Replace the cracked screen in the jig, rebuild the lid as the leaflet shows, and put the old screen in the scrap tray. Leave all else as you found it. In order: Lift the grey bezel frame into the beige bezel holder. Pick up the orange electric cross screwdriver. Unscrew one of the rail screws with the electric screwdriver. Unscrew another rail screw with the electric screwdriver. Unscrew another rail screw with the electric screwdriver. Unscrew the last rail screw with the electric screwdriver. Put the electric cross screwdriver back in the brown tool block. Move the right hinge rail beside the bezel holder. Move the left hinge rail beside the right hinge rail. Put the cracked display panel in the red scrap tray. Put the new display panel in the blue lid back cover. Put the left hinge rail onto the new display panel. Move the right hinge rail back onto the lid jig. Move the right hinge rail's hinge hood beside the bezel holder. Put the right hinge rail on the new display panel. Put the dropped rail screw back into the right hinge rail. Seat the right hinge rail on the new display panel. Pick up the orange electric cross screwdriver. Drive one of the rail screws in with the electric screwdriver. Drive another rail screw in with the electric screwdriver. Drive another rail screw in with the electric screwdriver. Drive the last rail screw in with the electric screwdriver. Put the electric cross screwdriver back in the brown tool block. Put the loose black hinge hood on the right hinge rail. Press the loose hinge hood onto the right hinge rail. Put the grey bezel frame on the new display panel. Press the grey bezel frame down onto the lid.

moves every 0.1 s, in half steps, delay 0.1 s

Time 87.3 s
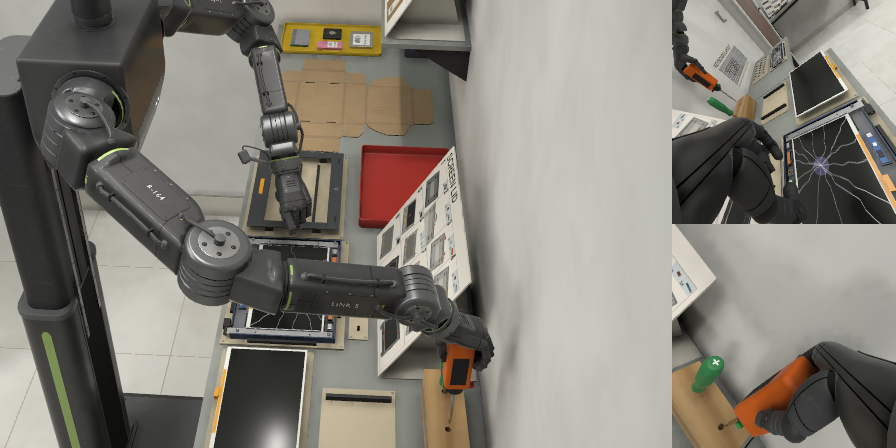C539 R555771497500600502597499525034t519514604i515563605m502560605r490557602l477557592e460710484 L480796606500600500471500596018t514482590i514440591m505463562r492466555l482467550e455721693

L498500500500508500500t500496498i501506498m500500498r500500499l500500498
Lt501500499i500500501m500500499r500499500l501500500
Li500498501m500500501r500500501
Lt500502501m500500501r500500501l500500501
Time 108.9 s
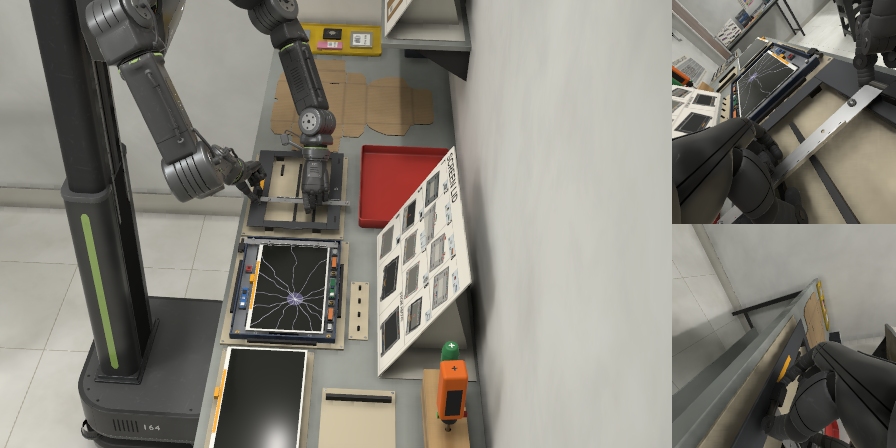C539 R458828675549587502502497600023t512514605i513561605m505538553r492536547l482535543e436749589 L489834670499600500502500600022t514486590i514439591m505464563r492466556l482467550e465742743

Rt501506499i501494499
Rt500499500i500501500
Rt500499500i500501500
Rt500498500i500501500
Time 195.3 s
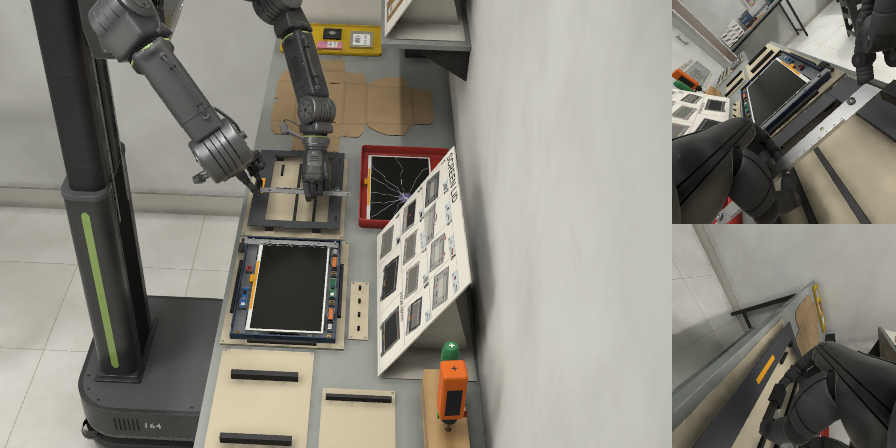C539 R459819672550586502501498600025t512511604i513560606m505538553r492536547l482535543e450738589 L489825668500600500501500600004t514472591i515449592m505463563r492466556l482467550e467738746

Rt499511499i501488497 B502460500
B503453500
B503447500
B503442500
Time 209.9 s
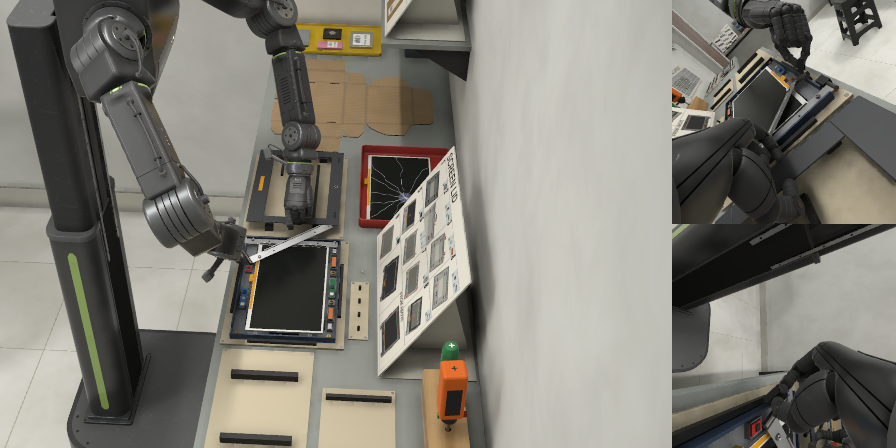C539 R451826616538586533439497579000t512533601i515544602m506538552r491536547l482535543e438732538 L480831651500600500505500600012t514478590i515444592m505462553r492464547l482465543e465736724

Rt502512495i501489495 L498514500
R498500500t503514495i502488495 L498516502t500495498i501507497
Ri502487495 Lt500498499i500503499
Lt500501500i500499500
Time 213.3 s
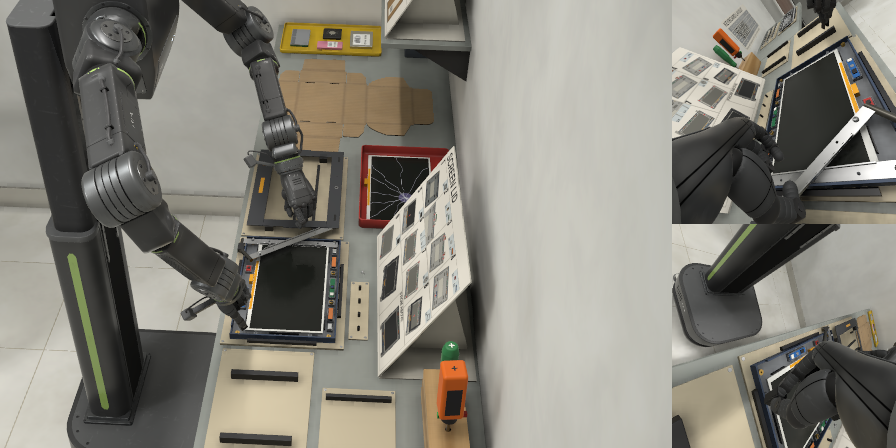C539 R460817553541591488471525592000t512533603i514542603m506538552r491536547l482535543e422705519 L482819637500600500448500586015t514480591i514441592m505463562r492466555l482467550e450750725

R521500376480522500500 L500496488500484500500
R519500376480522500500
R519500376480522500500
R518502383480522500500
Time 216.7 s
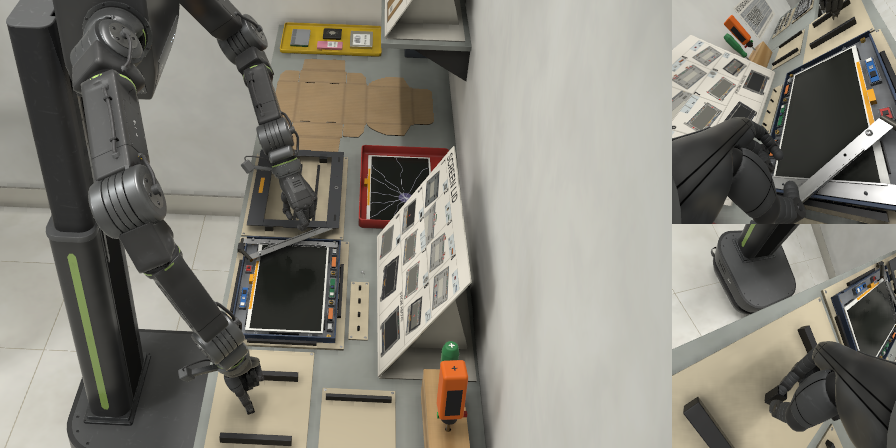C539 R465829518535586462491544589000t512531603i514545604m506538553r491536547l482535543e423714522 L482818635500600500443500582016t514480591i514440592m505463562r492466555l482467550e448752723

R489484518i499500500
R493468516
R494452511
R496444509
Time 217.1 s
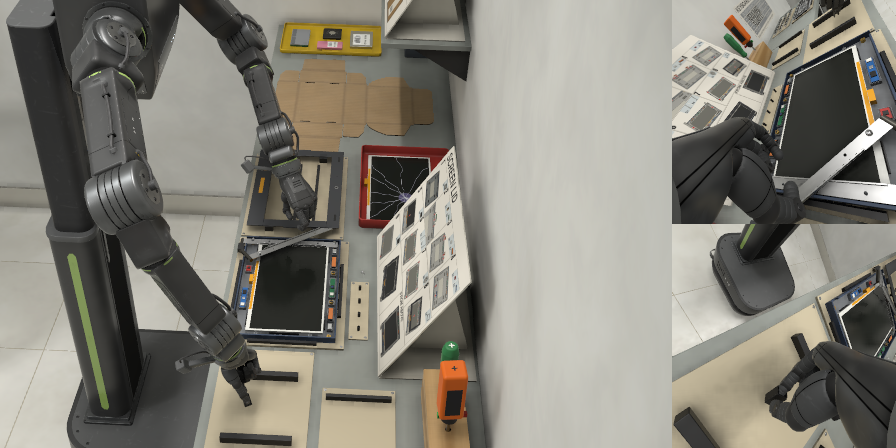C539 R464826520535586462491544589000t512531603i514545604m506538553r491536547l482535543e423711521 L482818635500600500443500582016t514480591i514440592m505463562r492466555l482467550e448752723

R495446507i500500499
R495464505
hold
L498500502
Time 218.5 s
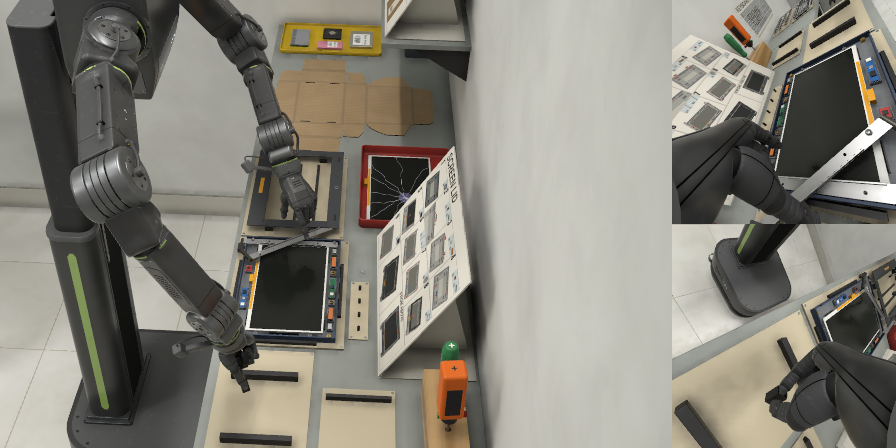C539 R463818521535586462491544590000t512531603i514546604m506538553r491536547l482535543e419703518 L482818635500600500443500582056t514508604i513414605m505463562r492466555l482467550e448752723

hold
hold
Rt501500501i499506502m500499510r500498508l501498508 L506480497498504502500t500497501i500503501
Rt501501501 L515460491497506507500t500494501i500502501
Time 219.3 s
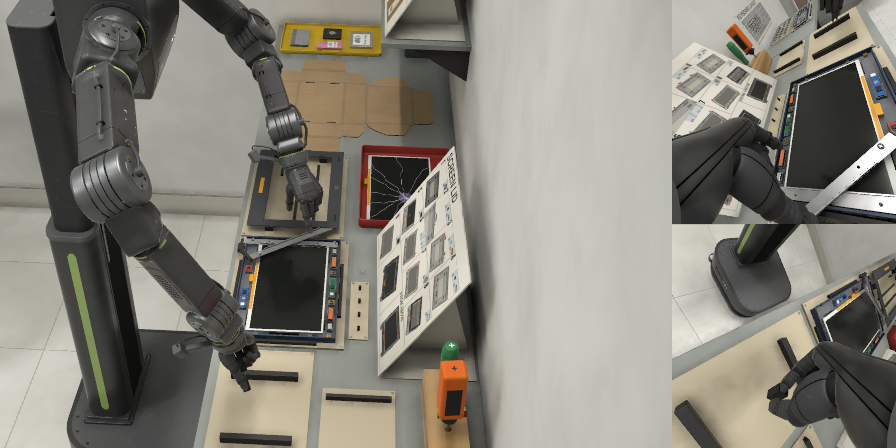C539 R463818521535586462491544590000t513532605i513551605m506537562r491534555l482533550e419703518 L486809632495600498447499585050t513503605i513419606m505463562r492466555l482467550e456746723

Rt500502499i500497499 L523436483496510511500t500496500i500500499
R499492504t501506498i501492498m500500498r500500499l500500499e494500499 L524436485496510511500t500496500i500501499
R499476516t501510496i502487496m500500497r500500497l500500498e483490495 L524436485496510511500t500495500i500504498
R498456531t501512495i502488495l501500498e470480491 L526436485496512511500
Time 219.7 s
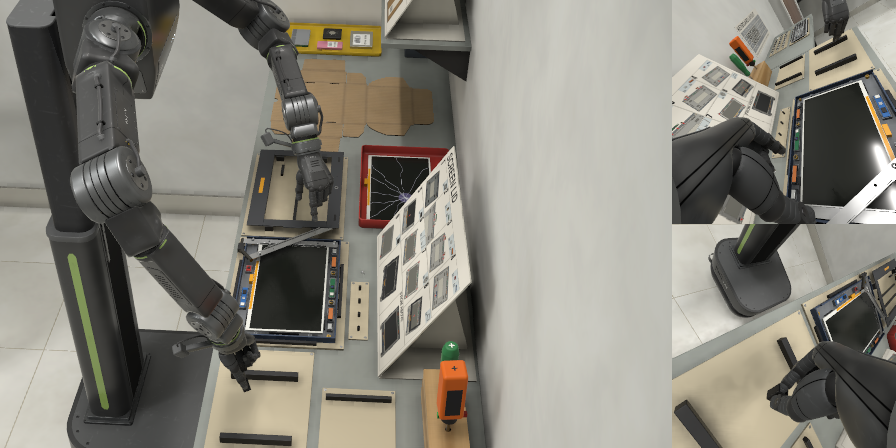C539 R464818521535586462491544590000t513536604i513548605m506537562r491534555l482533550e419703518 L490800630489599497452497588043t513499605i513424607m505463562r492466555l482467550e462741722

R500438541t501512495i502488496m500500497l501500498e455472490 L525436483496512511500t500496500i500495499
R501430547t502512495m500500497r500500498l501500498e449472491 L525436483496512511500t500494500i500487499
R501426549498500500500i502489496r500500498 L523434483496512511500t500501500i500495500
R501426549t502512495m500500497r500500498l500500498 L523436483496512511500t500497500i500511499r500500499
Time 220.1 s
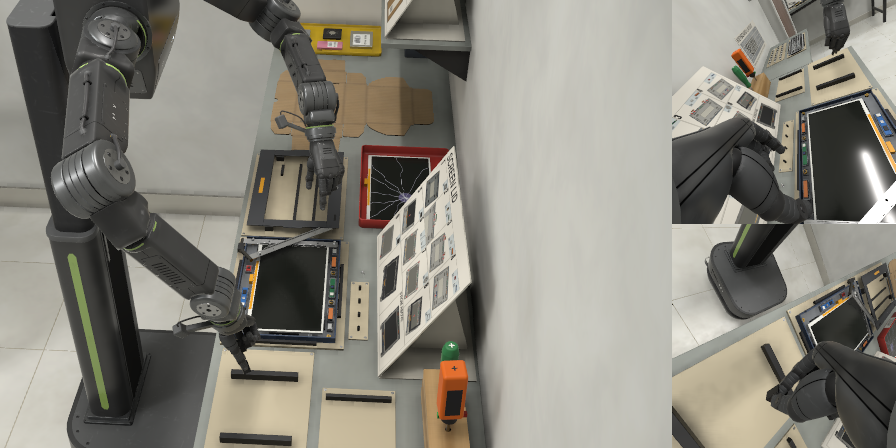C539 R464809527535586462491543590000t513537604i514547605m506537558r491534552l482533547e412699517 L494789627483598496458496591039t513493605i513420606m505463562r492466555l482467550e468734720

R501432547r500500498l500500498 L526436485498512511500t500499500i500500499r500500501
R500440541 L526436485496510511500t500493500i500501499r500500501
R499460529m500500498r500501498l500501498 L524438485496510511500t500490500i500503500
R499480514 L522444486498508511500i500512500
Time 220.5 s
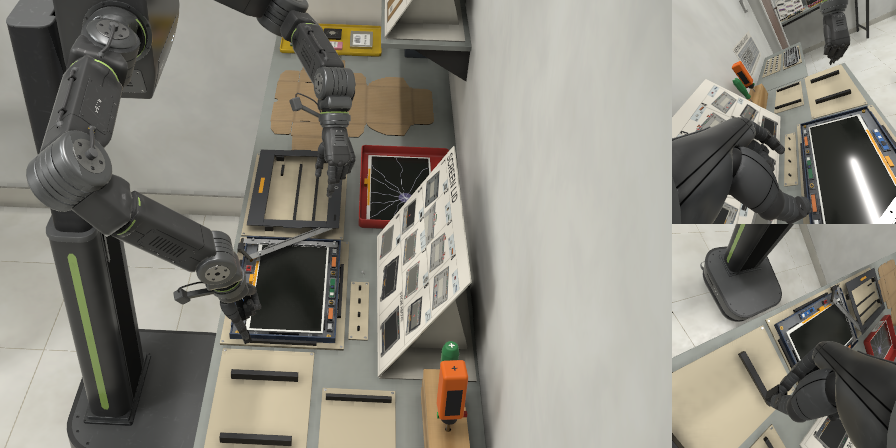C539 R464797534535585461491544589000t513537604i514546605m506537555r491534550l482533545e405695516 L498778623476597496465496594036t513491605i513421605m505463562r492466556l482467550e473729716

L512464490499506506500t500493500i500512500
Rm500501498r500501499l500501499 L505480495498504502500t500498500i500511500r500500499
R498498502 Lt500498500i500505500
Lt500498500i500505500
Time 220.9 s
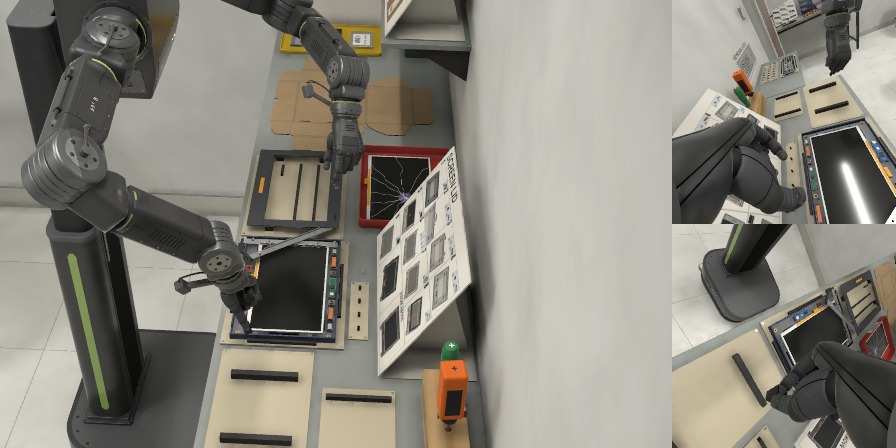C539 R464795536535585461491544589000t513536604i514546605m506538553r492535548l482534544e404695516 L501771621471596496469495595019t513482605i513436606m505463562r492466556l482467550e475726713

Lt500499499
Rr500501499 Lt500494499i500508499m500500499r500500499l500500499
Lt500499500i500501500m500500501r500500501l500500501
Lt500494499i500506499m500501500r500500499l500499500
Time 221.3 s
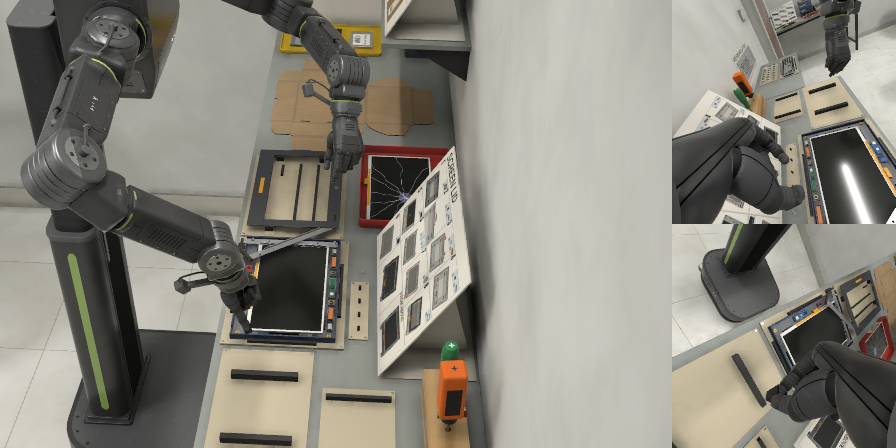C539 R464795536535585461491544589000t513536604i514546605m506538552r492536547l482535543e404695516 L501771621471596495470496595013t513478604i513442605m505463561r492466555l482467549e475726713

Lt500502500i500499500m500500501r500500501l500500501
hold
R497498505
hold
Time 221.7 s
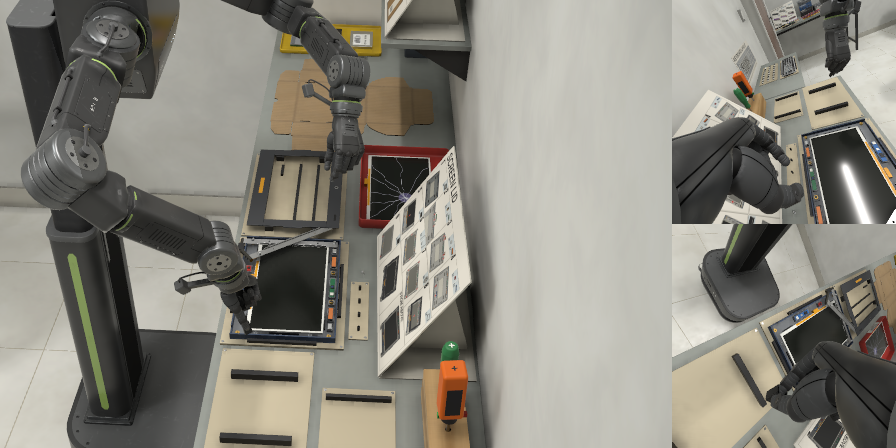C539 R464795536535585462491544589000t513536604i514546605m506538552r492536547l482535543e404695516 L501771621471596495470496595014t513479604i513442605m505463562r492466556l482467550e475726713

hold
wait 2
R500498502500498498500
R505498503497492496500
R516496507493482495500
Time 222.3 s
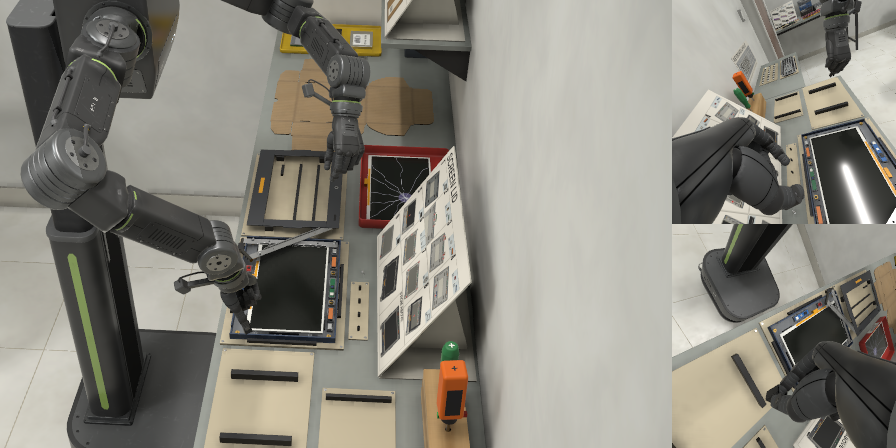C539 R464795536535585462490544589000t513536604i514546605m506538552r492536547l482535543e404695516 L501771621471596495470496595014t513479604i513442605m505463562r492466556l482467550e475726713

R527494511488470492500
R538494517484460489500
R547492524480448481500
R559490534477436474500e533516504
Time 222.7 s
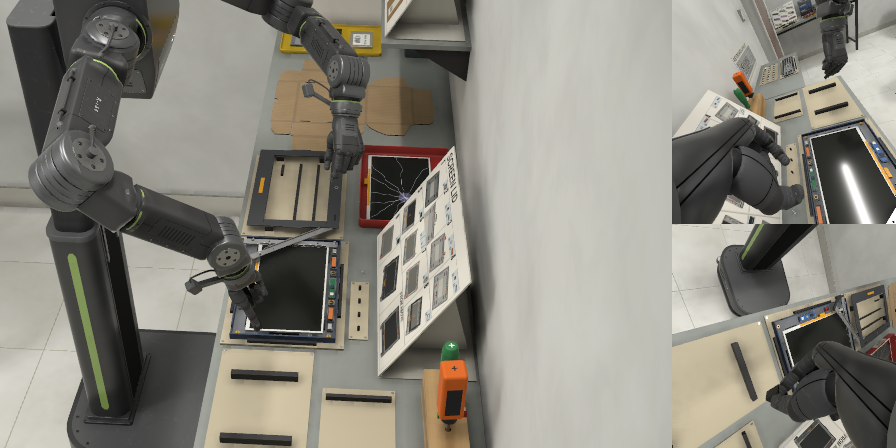C539 R471794538549579464474552581000t513536604i514546605m506538552r492536547l482535543e408696516 L501771621471596495470496595014t513479604i513442605m505463562r492466556l482467550e475726713

R570488546475424466500e531520504
R578488558475414456500e530526507
R584484566480410447500e524534508
R581480564485410440500e505542507
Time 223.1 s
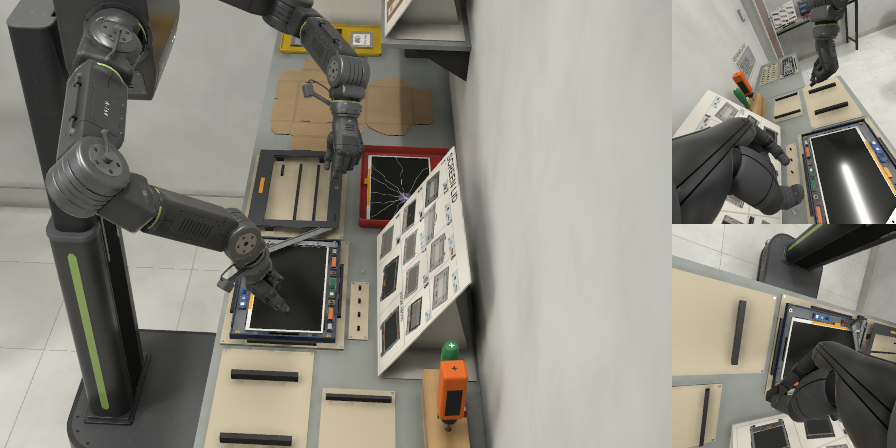C539 R483792546575564481457568559000t513537604i514546605m506538552r492536547l482535543e411698516 L501771621471596495470496595014t513479604i513442605m505463562r492466556l482467550e475727713

R569478554491422443500e499540506
R552480537497438450500e495532505
R539480523500454459500e499522504
R529484513502468467500t503512495e499520504
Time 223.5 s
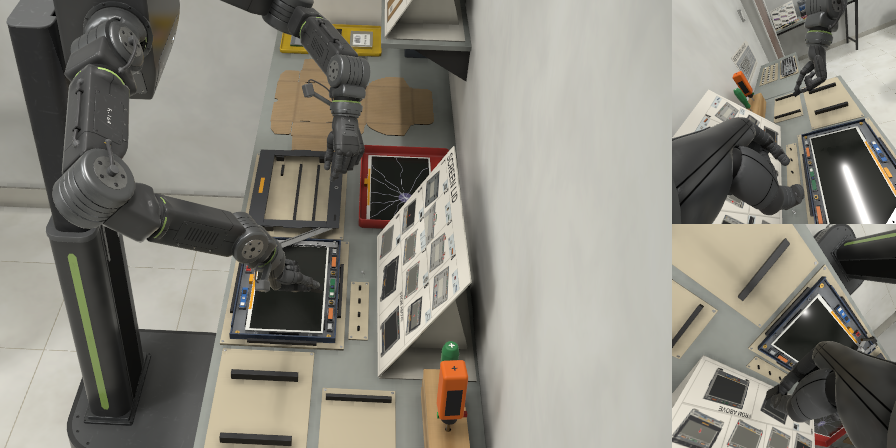C539 R495788556591537516460584537000t513537604i514546605m506538552r492536547l482535543e412705517 L501771621471596495470496595014t513479604i513442605m505463562r492466556l482467550e475726713

R524486508503476473500e494518503
R519488505504482477500e493520503
R516486501504484479500e489522504
R514486497504484479500
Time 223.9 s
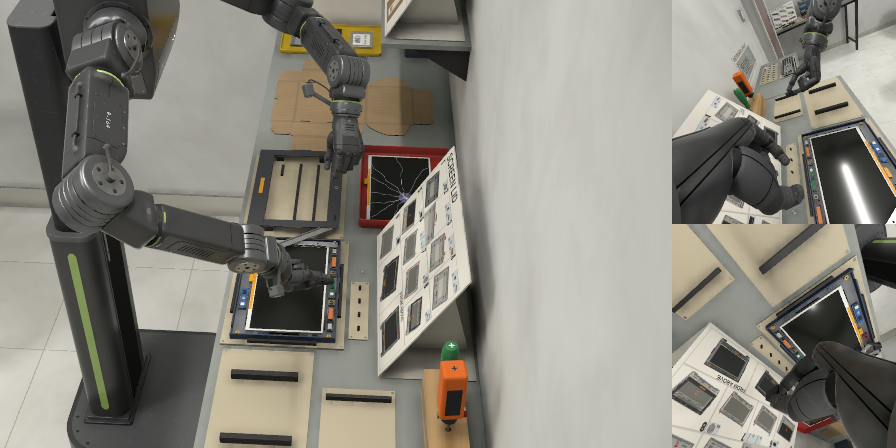C539 R500786557593522530468589533000t513536604i514546605m506538552r492536547l482535543e412708518 L501771621471596495470496595014t513479604i513442605m505463562r492466556l482467550e475726713

R513486493504484479500
R512486490504486477500
R513484483506488477500
R510482478506490477500
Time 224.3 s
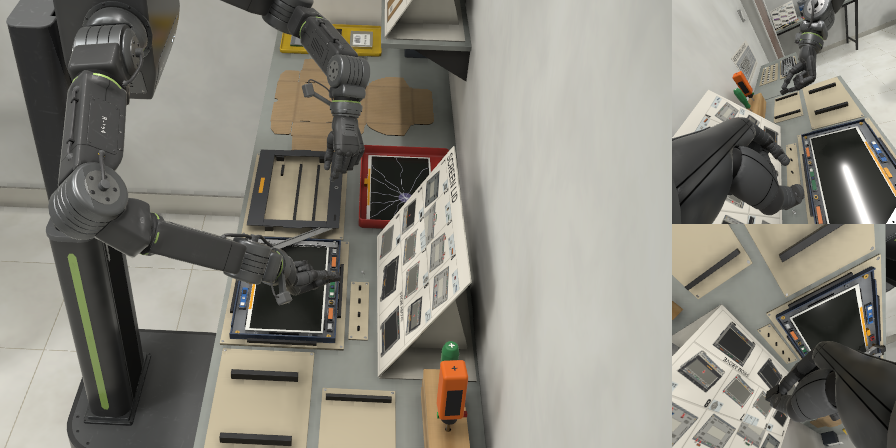C539 R503783556591509539477591533000t513536604i514546605m506538552r492536547l482535543e408713519 L501771621471596495470496595014t513479604i513442605m505463562r492466556l482467550e475726713

R507482472506494478500
R502484469506496480500
R501488471505500483500
R498492480504500487500
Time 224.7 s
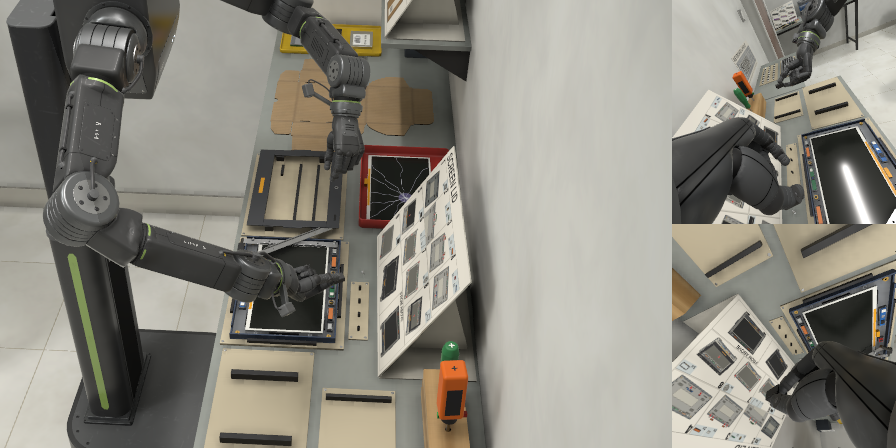C539 R504780551591498542485592536000t513536604i514546605m506538552r492536547l482535543e405717520 L501771621471596495470496595014t513479604i513442605m505463562r492466556l482467550e475726713

R498494490
hold
hold
hold
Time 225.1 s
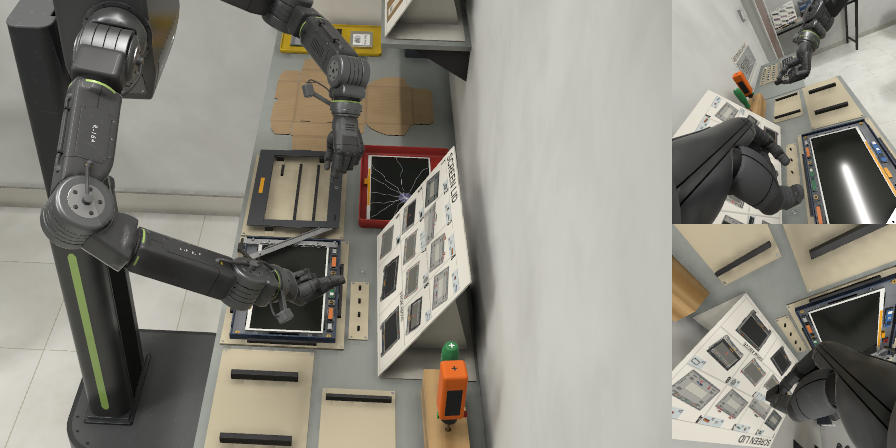C539 R504780549590493542489592537000t513536604i514546605m506538552r492536547l482535543e403719521 L501771621471596495470496595014t513479604i513442605m505463562r492466556l482467550e475726713

R493500530
R491502559
R486504588
R485506605
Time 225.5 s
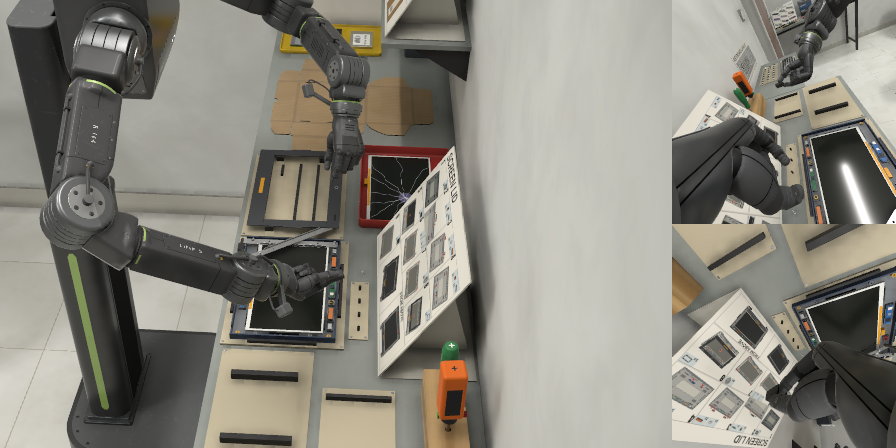C539 R503780554591493542489592537000t513536604i514546605m506538552r492536547l482535543e403719521 L501771621471596495470496595014t513479604i513442605m505463562r492466556l482467550e475726713

R483506613
R483506615
R483504615
R483504613
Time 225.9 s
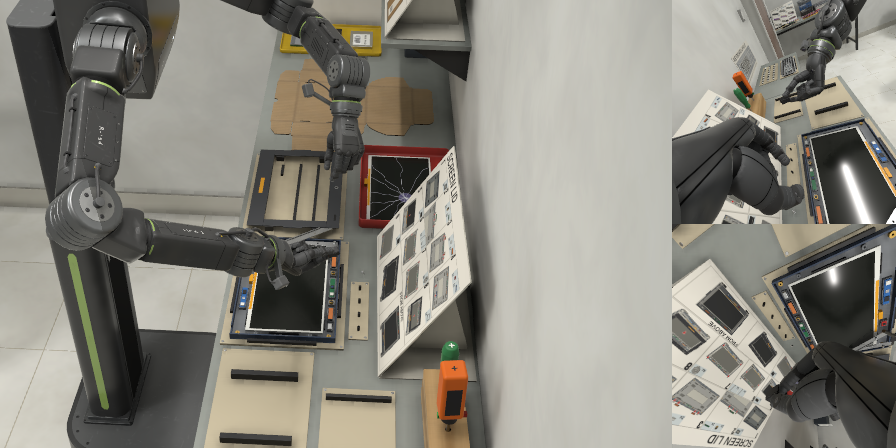C539 R501782573591493542490592537000t513536604i514546605m506538552r492536547l482535543e405721522 L501771621471596495470496595014t513479604i513442605m505463562r492466556l482467550e475726713

R483504613
R481506614
R481508614e563522521
R479510614
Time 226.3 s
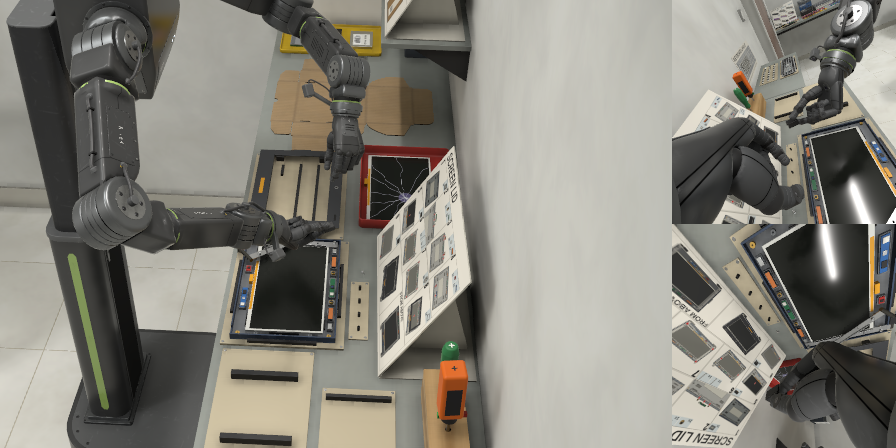C539 R498783595591493542490592538000t513536604i514546605m506538552r492536547l482535543e419722524 L501771621471596495470496595014t513479604i513442605m505463562r492466556l482467550e475726713

R481508614
R480508612
R484506599
R487504582
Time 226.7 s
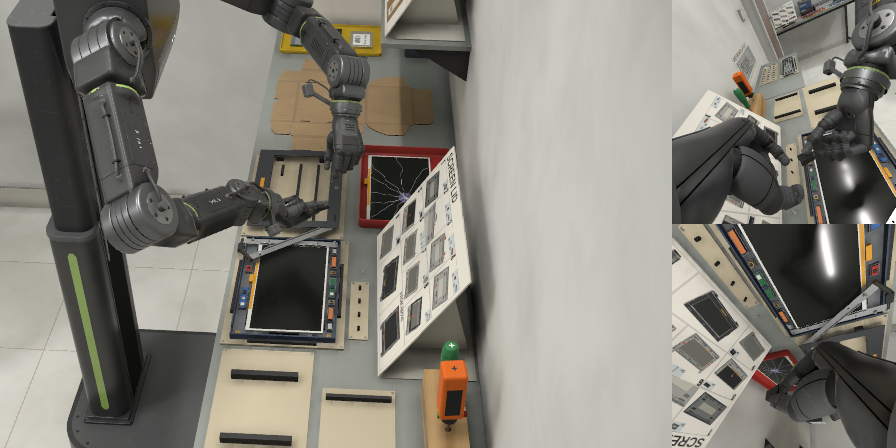C539 R495784611591493542490592537000t513536604i514546605m506538552r492536547l482535543e425728529 L501771621471596495470496595014t513479604i513442605m505463562r492466556l482467550e475726713

R489502551
R495500525
hold
hold
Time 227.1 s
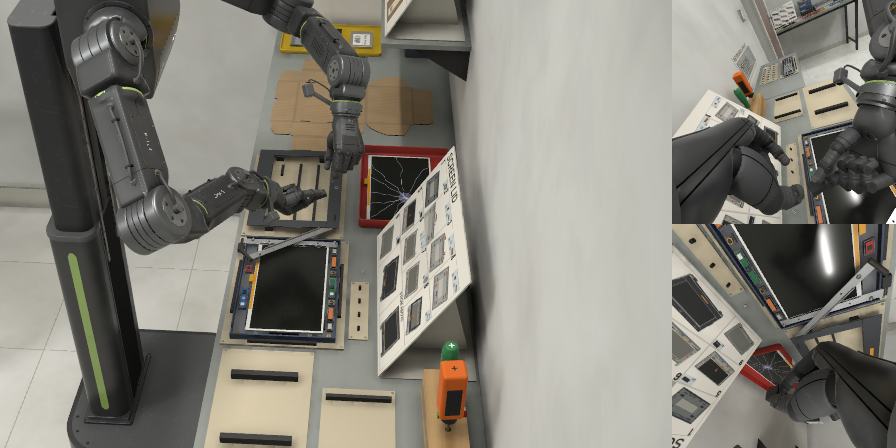C539 R494784620590493542489592537000t513536604i514546605m506538552r492536547l482535543e429733534 L501771621471596495470496595014t513479604i513442605m505463562r492466556l482467550e475726713

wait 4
R498500500
hold
hold
hold
L498514502503494507500
L498530502507488515500
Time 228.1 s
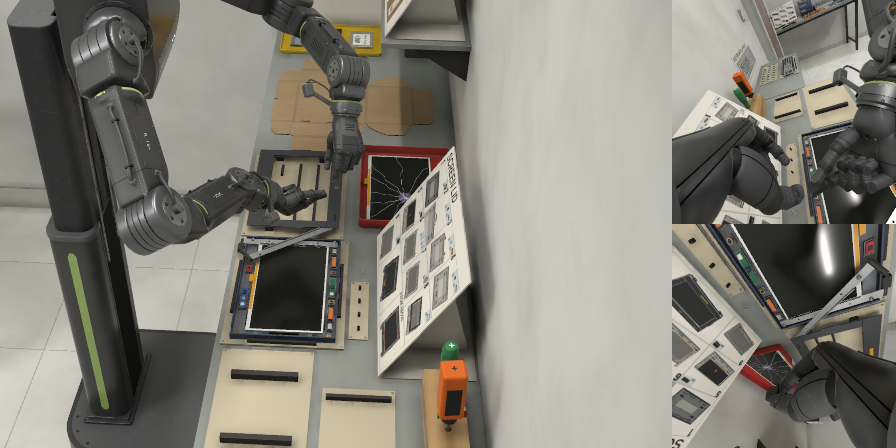C539 R494785619590493542489592537000t513536604i514546605m506538552r492536547l482535543e429733534 L501771621471596495469496595014t513479604i513442605m505463562r492466556l482467550e475726712

L496544501510484521500
L494548501510484521500
L492546501509488515500
L490538502506492509500
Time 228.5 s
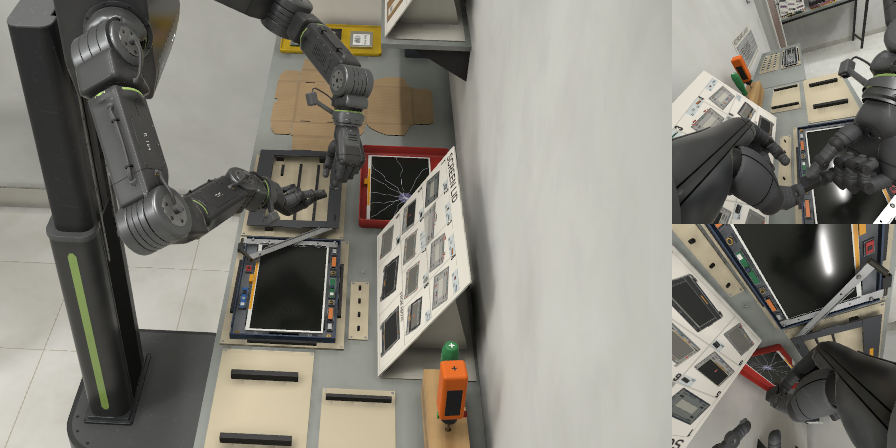C539 R494785619590494542489592537000t513536604i514546605m506538552r492536547l482535543e429733534 L501777621462592497463488592014t513479604i513442605m505463562r492466556l482467550e474728710

L488532502
L486526503
hold
hold
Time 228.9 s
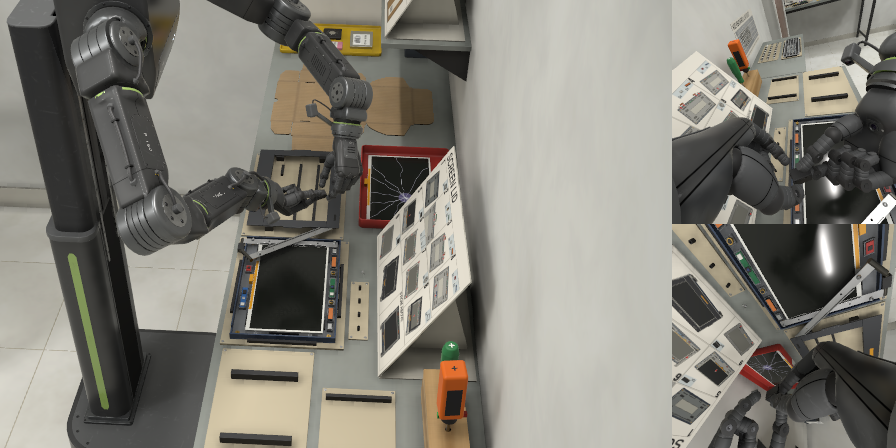C539 R494785619590494542489592537000t513536604i514546605m506538552r492536547l482535543e429733534 L499784621458591498461484590014t513479604i513442605m505463562r492466556l482467550e473731708

hold
Lt500499500i500502500
Lt500496500i500504500
hold
Li500504500
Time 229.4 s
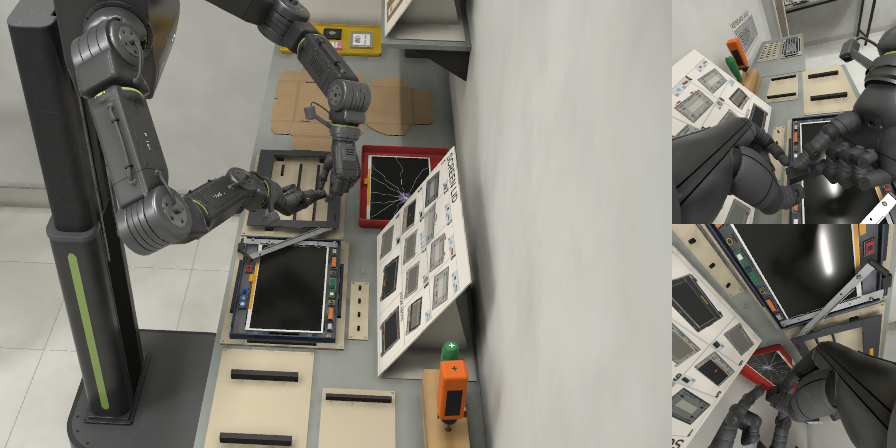C539 R494785619590494542489592537000t513536604i514546605m506538552r492536547l482535543e429733534 L499785621458591498461484590013t513478604i513443605m505463562r492466556l482467550e473731708

Lt500497500i500504500
Li500504500
Lt500497500i500504500
Lt499497500i500504500
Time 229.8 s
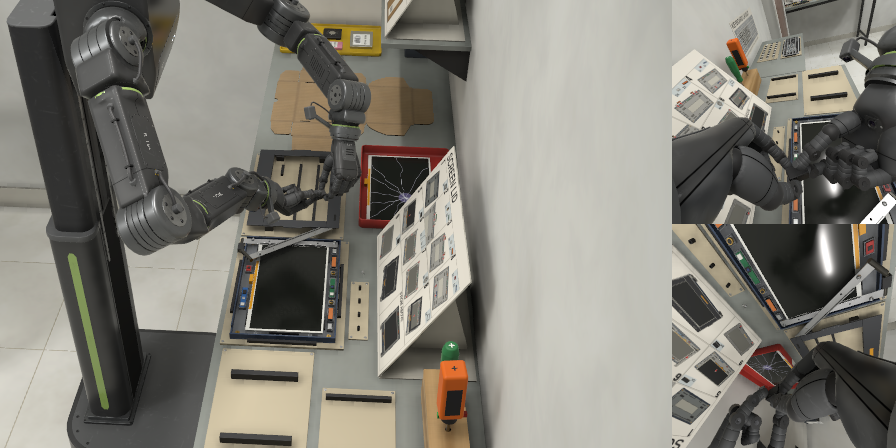C539 R494785619590494542489592537000t513536604i514546605m506538552r492536547l482535543e429733534 L499785621458591498461484590006t513474604i513448605m505463562r492466556l482467550e473731708

hold
Lt500497499i501504498r500500499
Lt501491497i502510496m500500498r500500498l500500498
Lt502484494i503516493m500500497r500500497l501500498
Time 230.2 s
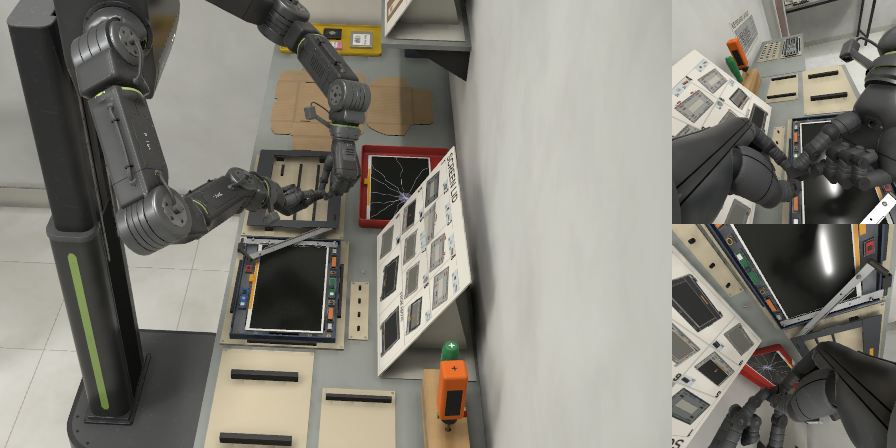C539 R494785619590494542489592537000t513536604i514546605m506538552r492536547l482535543e429733534 L499784621458591498461484590004t513473604i513450606m505463562r492466556l482467550e473731708

Lt502484494
Li503516494m500500497r500500498l501500498
Lm500500497r500500498
Lr500500498l500500498
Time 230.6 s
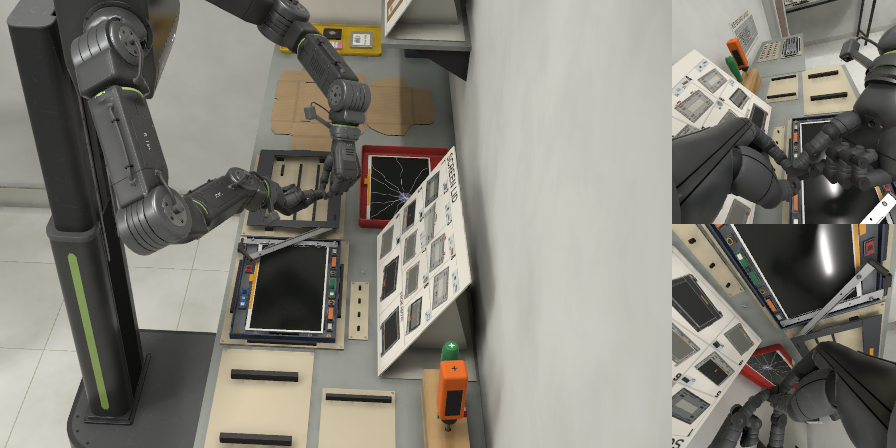C539 R494785619590493542489592537000t513536604i514546605m506538552r492536547l482535543e429733534 L499785621458591498461484590002t513472604i514450605m505463559r492466553l483467548e473731708

Lt502486495i500517493m500500497r500500498l500500498
hold
Lm500500498r500500498l500500498
Rt502508497i501492497 Lm500500498r500500498
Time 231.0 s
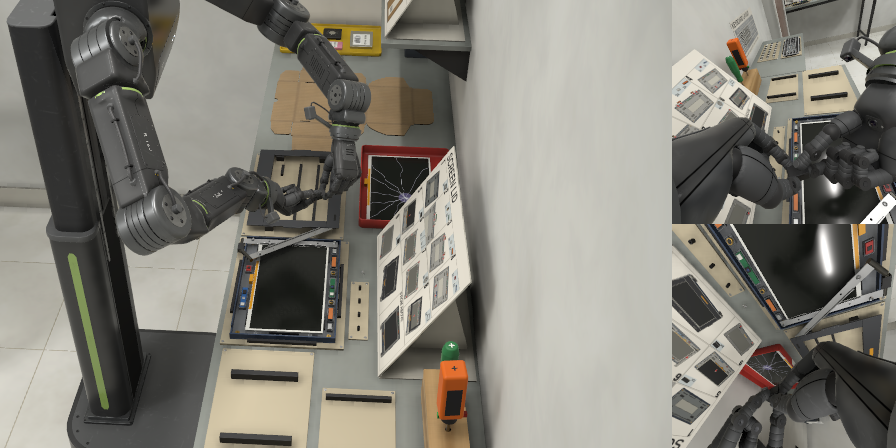C539 R494785619590494542489592537000t513536604i514546605m506538552r492536547l482535543e429733534 L499785621458591498461484590002t513472604i514451605m505463556r492466551l482467546e473731708

Rt502505498i501495498
Rt501503499i500497499m500500501
Rt501502499i500498499m500499502r500500501l501500501 Li503516494m500499498r500499499l500499499
R496498501t501502500i500499500m500499503r500499502l501499502
